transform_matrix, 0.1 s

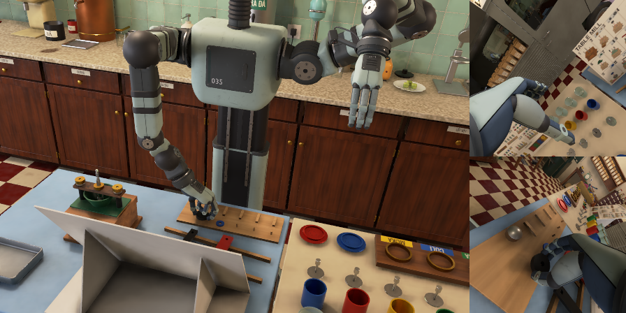R 349 -2 32, -1 0 -100, 0 100 0, 30, tips 13 17 104, 20 60 105, 5 60 105, -8 37 47. L 438 344 445, 0 0 -100, -100 0 0, 81, tips 13 10 103, 18 -89 104, 3 -89 105, -11 -90 102. Base. Camera 1241 282 776, -84 -19 -51, -25 97 6
right matrix: -1.000 0.001 -0.010 0.349 0.001 1.000 -0.005 -0.002 0.010 -0.005 -1.000 0.032; gripper: 0.030; thumb: 0.013 0.017 0.104; index: 0.020 0.060 0.105; middle: 0.005 0.060 0.105; ring: -0.008 0.037 0.047
left matrix: 0.000 -1.000 -0.001 0.438 -1.000 0.000 -0.001 0.344 0.001 0.001 -1.000 0.445; gripper: 0.081; thumb: 0.013 0.010 0.103; index: 0.018 -0.089 0.104; middle: 0.003 -0.089 0.105; ring: -0.011 -0.090 0.102
base: 0.000 0.000 0.000

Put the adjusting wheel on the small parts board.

right matrix: -1.000 0.001 -0.009 0.349 0.001 1.000 -0.005 -0.003 0.009 -0.005 -1.000 0.020; gripper: 0.015; thumb: 0.015 0.033 0.100; index: 0.019 0.053 0.104; middle: 0.005 0.052 0.103
left matrix: 0.000 -1.000 -0.001 0.438 -1.000 0.000 0.001 0.344 -0.001 0.001 -1.000 0.445
